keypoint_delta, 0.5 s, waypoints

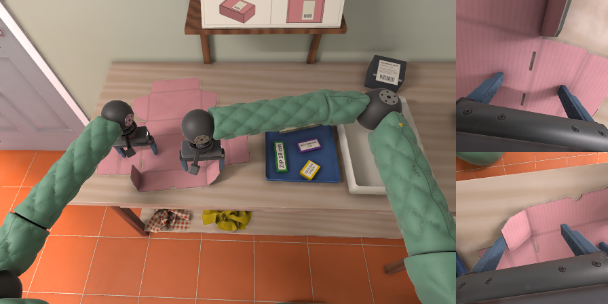R -104 788 426, -5 100 0, -100 -5 -8, 101. L -339 841 513, 0 100 1, -100 0 -8, 100. Base. Camera 856, -3 86 52, 100 3 0

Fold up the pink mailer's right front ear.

R456495497494501500503499500 L501511499501500499501500500 B500500500
